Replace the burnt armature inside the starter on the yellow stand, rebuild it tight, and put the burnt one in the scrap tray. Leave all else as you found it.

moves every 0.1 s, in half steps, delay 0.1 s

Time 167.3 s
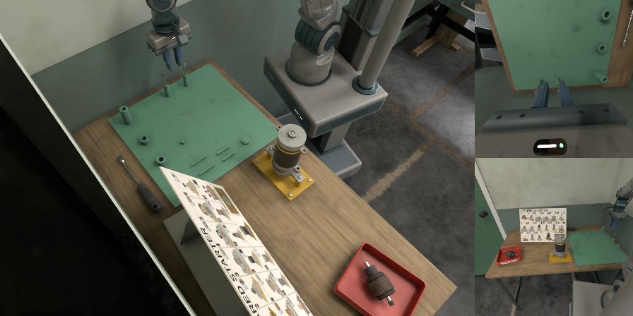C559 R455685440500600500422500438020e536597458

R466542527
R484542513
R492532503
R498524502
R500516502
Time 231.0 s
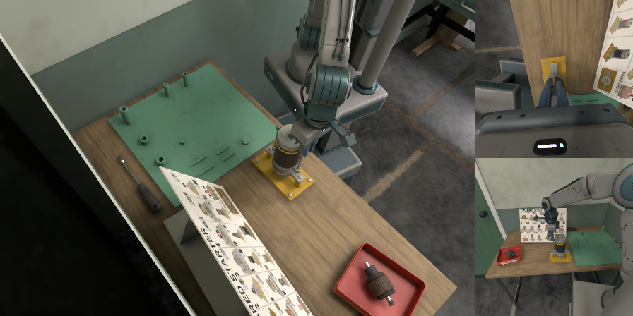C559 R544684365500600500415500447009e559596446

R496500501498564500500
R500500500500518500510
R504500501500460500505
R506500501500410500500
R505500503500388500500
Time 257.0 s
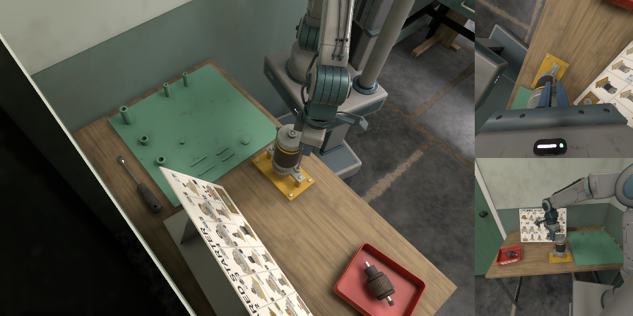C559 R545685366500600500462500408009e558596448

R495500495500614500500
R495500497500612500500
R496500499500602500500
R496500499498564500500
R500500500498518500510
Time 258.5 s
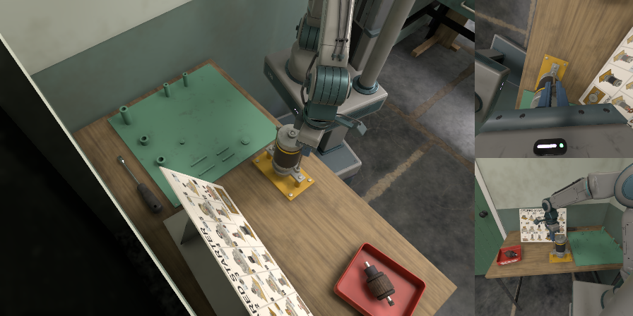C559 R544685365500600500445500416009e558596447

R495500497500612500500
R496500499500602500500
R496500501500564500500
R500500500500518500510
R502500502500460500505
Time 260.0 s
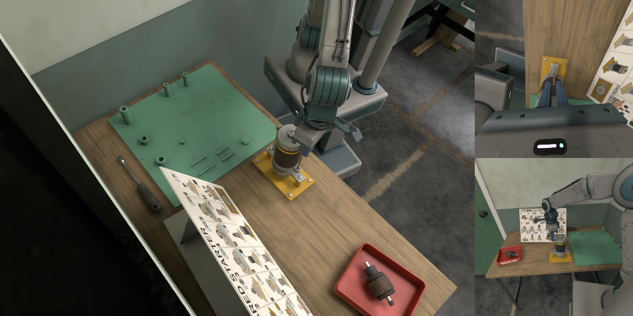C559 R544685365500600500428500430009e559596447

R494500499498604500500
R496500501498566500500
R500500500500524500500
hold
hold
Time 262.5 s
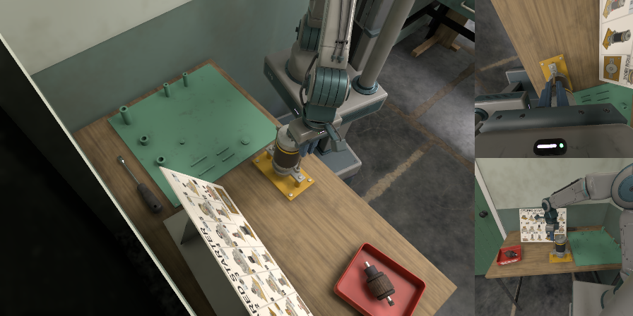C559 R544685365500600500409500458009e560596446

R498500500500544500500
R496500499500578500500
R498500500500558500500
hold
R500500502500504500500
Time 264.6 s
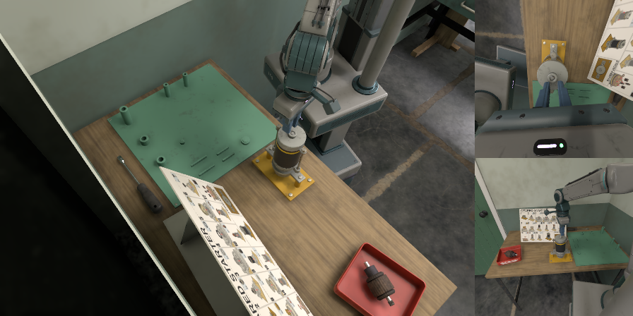C559 R532675378500600499436500423015e560593458

R471510539500466500500
R481518523500482500500
R491528509
R496534503
R500532500
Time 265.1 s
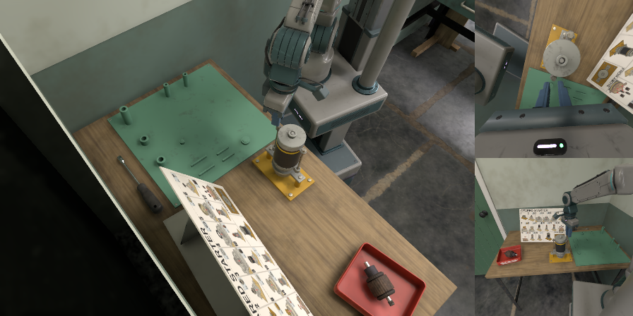C559 R527680385500600500454500411015e560592462

R500526500
R500514500
R500504500
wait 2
R500500500500500500484
hold
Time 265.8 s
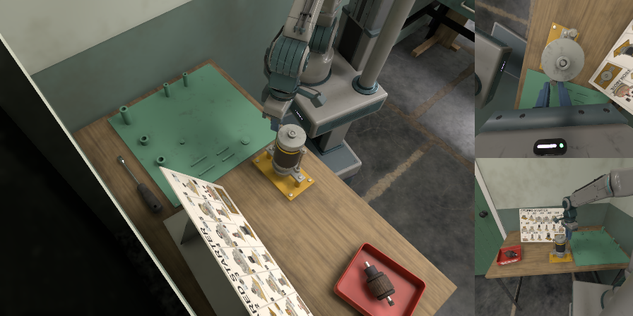C559 R527685385500600500454500411015e559592460

hold
hold
R502500502500520500500
R503500504500558500500
R505500505500584500500
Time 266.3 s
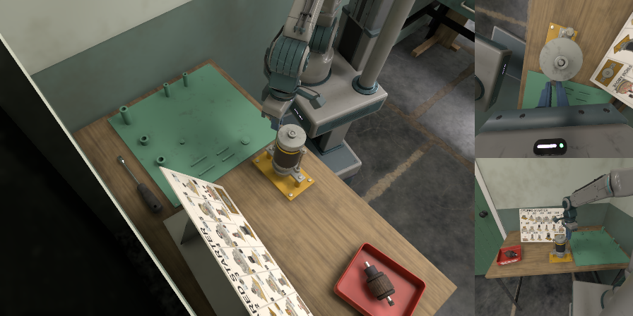C559 R527685385500600500444500417009e559592460

R505500503500592500500
R505500503500570500500
R502500502500534500500
hold
hold
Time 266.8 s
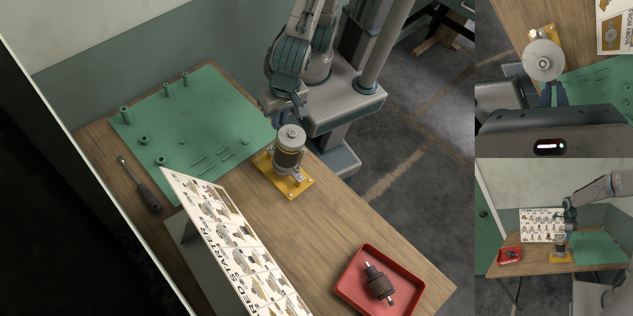C559 R528685386500600500408500461009e560592461

R502500502500532500500
R504500501500558500500
R502500502500542500500
hold
hold
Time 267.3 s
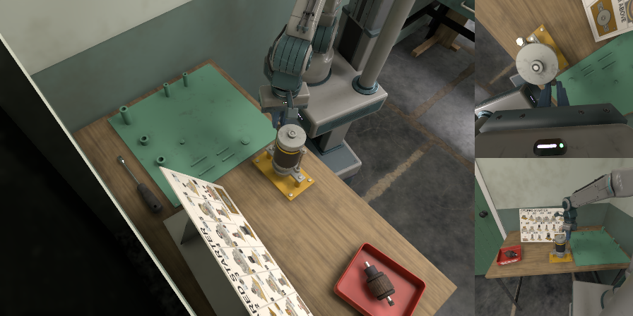C559 R528685386500600500401500488010e560592461

R500500500500502500510
R500500500500502500506
R500496500
R500476502
R504456501500498500511
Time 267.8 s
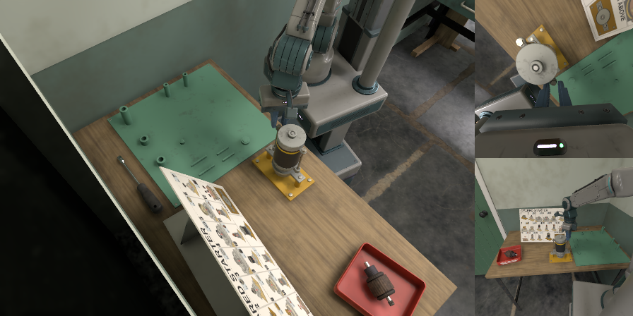C559 R528684386500600500401500489016e560592462

R520444501500492500500
R543442502500484500527
R561438505500472500500
R574434507500462500517
R578430507500456500500
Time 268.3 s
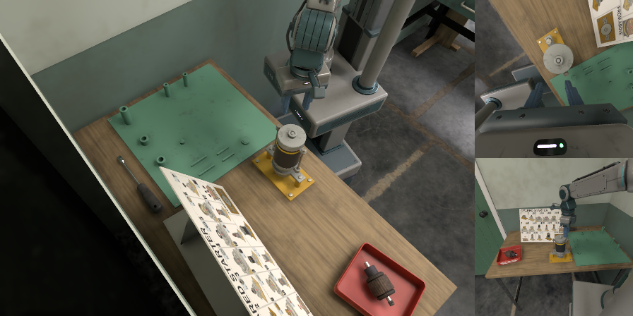C559 R539668387500600500404500473058e563591469

R578432507502454500514
R574436505502460500500
R563444505500470498504
R543462504500482498500
R522482501502490500500
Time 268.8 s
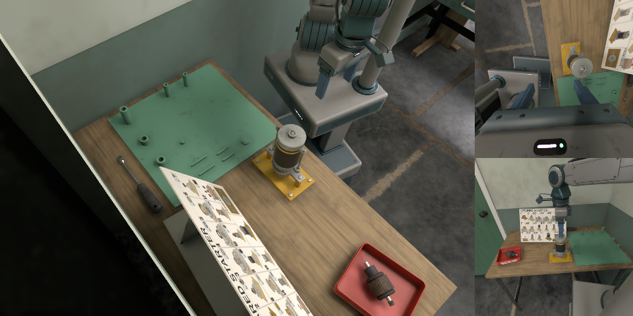C559 R558651389500600499419499441079e567590476

R510492499
R506494501
R504496501
R502498500500498498500
R502500500
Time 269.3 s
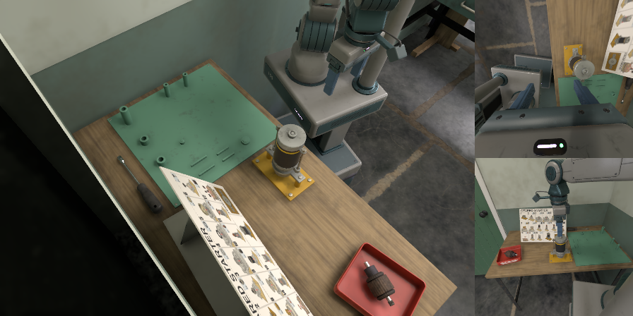C559 R561649389500600500421500439079e567590477

hold
hold
hold
hold
hold
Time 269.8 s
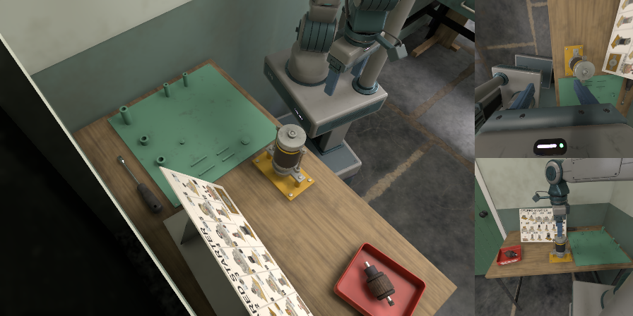C559 R561649389500600500422501438079e567590477

hold
hold
hold
hold
hold
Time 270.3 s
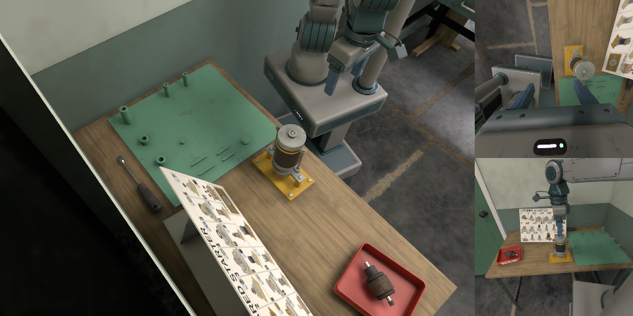C559 R561649389500600500422501438079e567590477

done
